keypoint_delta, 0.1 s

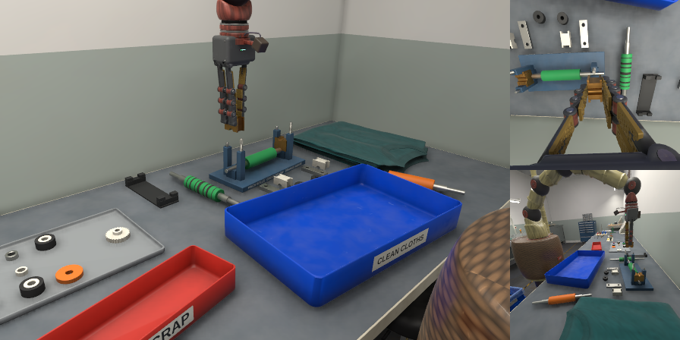R -42 256 924, 1 100 -1, -66 0 -75, 25. Base. Camera 434, 1 39 92, 100 -2 0

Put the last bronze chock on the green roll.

R499510502490499495505500511 B500500500
